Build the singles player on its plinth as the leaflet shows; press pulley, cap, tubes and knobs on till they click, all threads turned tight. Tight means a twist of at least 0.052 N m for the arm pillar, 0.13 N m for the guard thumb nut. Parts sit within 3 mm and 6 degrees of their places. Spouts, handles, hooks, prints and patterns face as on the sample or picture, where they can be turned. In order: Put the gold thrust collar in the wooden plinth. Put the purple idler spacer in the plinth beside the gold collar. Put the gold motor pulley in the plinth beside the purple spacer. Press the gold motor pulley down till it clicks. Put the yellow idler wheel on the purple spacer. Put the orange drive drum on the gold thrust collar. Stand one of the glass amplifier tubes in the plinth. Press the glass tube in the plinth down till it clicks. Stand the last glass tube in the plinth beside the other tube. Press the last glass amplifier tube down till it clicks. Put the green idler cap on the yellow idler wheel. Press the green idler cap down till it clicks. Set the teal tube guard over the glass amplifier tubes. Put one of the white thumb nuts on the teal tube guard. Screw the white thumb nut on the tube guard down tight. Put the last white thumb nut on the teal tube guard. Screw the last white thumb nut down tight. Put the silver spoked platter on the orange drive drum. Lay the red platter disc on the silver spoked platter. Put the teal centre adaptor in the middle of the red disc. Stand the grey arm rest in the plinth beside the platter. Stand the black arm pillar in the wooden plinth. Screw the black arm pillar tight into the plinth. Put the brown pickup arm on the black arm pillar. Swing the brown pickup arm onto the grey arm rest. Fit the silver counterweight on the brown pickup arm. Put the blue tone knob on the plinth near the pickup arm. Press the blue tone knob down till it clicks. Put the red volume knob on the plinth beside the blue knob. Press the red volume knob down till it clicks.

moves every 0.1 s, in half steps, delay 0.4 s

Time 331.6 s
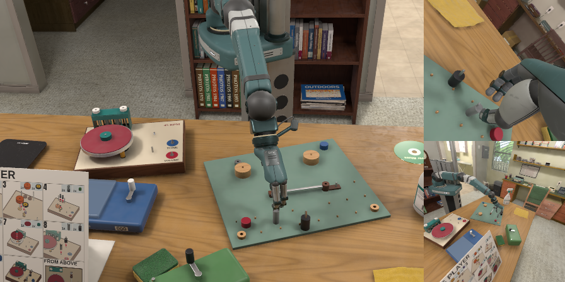C535 R525712478500600501511501401024t515527624i524566625m506566625e510633590

R500526500
R500522502
R500512500
hold
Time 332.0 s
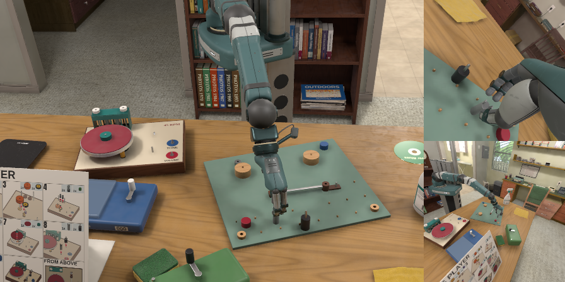C535 R526718478500600501511501401024t515527624i524566625m506566625e510637590

hold
Rt500505500i500496500m500496500
hold
Rt500505500i500496500m500495500
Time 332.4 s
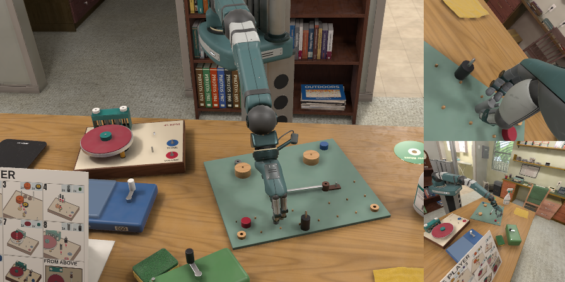C535 R526722478500600500511500401024t515527624i524566625m506566625e510641589

Rt500504500i500496500m500495500
Rt500504500i500496500m500495500
Rt500504500i500496500m500495500
Rt500499500i500495500m500501500
